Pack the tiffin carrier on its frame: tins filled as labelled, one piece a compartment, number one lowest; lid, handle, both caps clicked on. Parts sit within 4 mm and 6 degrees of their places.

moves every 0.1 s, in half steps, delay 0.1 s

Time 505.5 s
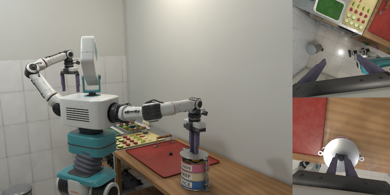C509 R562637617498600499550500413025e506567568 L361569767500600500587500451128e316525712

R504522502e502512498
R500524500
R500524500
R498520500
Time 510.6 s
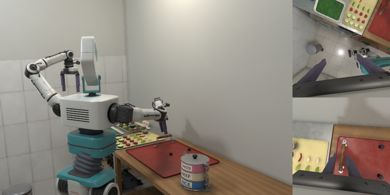C509 R532658784518595525547514413039e518599692 L361569767500600500587500451128e316526712

hold
hold
hold
R500512500500498500496
R500526500
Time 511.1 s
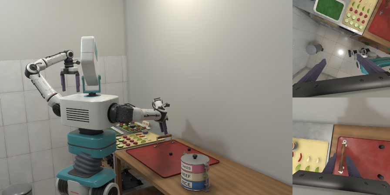C509 R532658784518595525547514413039e518600692 L361569767500600500587500451128e316526712

R500538500
R500542500
R500534500
R500522500
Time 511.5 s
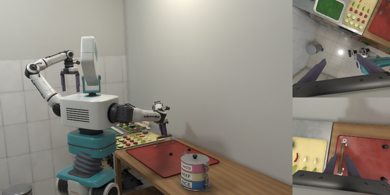C509 R532666784517595525547514413035e517602692 L361569767500600500587500451128e316526712

R500512500
hold
hold
hold
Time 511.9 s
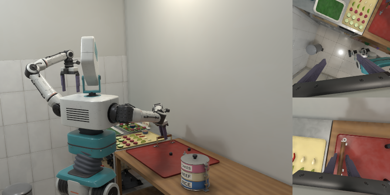C509 R532669784518595525547514413035e517604692 L361569767500600500587500451128e316526712

R502500500500500500466
hold
hold
hold
hold
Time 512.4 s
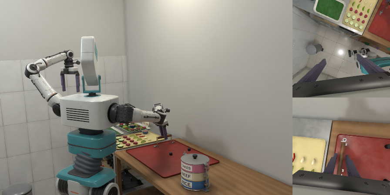C509 R532669784518595525547514413018e517604692 L361569767500600500587500451128e316526712

hold
hold
hold
R500488498
R500468496
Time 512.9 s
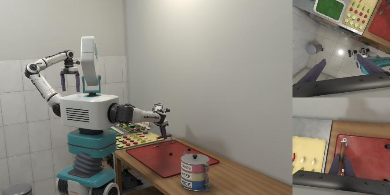C509 R532669784518595525547514413017e517604692 L361569767500600500587500451128e316526712

R505448478500496500500
R508436449500490500500
R515438423500484500500
R517446409498476502500
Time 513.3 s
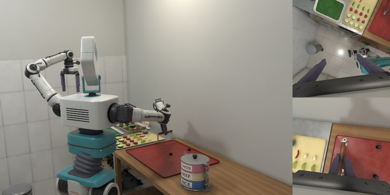C509 R533657776517595526552514416017e524601686 L361569767500600500587500451128e316526712

R515452403498472502500
R516458401498470502500
R518462399498468502500
R518466399498468502500
